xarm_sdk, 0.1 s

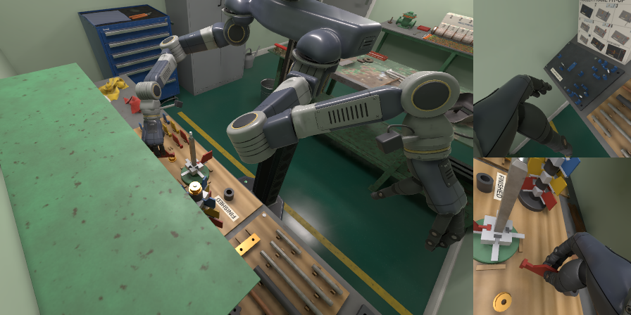R 503 -39 140, -1 -5 -100, 34 94 -5, 0, tips 15 38 124, 24 52 126, 6 54 125, -10 42 56, -22 42 51. L 179 620 423, 0 0 -100, 2 -100 0, 96, tips 15 12 123, 21 -106 124, 4 -106 125, -13 -107 122, -28 -104 102. Base. Camera 584 617 791, -38 -56 -74, -86 50 7
right.set_servo_cartesian([503.2, -39.4, 139.7, -176.9, 0.6, 160.4])
right.set_gripper_position(2)
right.move_thumb(14.5, 37.8, 124.0)
right.move_index(23.9, 52.4, 125.9)
right.move_middle(6.1, 53.6, 124.9)
right.move_ring(-9.7, 42.4, 55.9)
right.move_little(-22.1, 42.0, 50.7)
left.set_servo_cartesian([178.8, 619.6, 423.0, 179.9, 0.2, 1.2])
left.set_gripper_position(850)
left.move_thumb(15.1, 12.0, 123.1)
left.move_index(21.1, -105.7, 124.2)
left.move_middle(4.0, -106.2, 125.3)
left.move_ring(-12.5, -106.9, 121.5)
left.move_little(-28.1, -104.4, 102.2)
base.move(0.0, 0.0, 0.0)

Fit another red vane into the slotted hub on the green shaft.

right.set_servo_cartesian([501.6, 1.4, 146.0, -176.3, 0.2, 175.9])
right.set_gripper_position(0)
right.move_thumb(16.7, 51.3, 119.3)
right.move_index(22.2, 43.8, 122.3)
right.move_middle(5.9, 48.4, 122.4)
right.move_ring(-9.9, 41.9, 56.6)
right.move_little(-21.8, 42.0, 50.6)
left.set_servo_cartesian([179.0, 619.8, 423.0, 179.9, 0.2, 1.2])
base.move(0.1, 0.0, 0.0)
